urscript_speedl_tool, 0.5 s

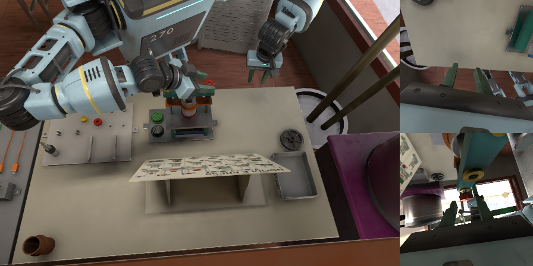R 43 599 466, 74 58 34, -41 0 91, 44. L 239 716 578, 0 100 0, -100 0 8, 39. Base. Camera 866, 3 90 44, 100 -4 0

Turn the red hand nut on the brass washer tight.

speedl(in_tool([0.041, -0.009, -0.156, -0.02, 0.31, -0.26]), a=5) # right
rq_move(154) # right
speedl(in_tool([0.080, 0.118, -0.142, 0.00, 0.00, -0.39]), a=5) # left
rq_move(156) # left
set_base([0.000, 0.000, 0.000])
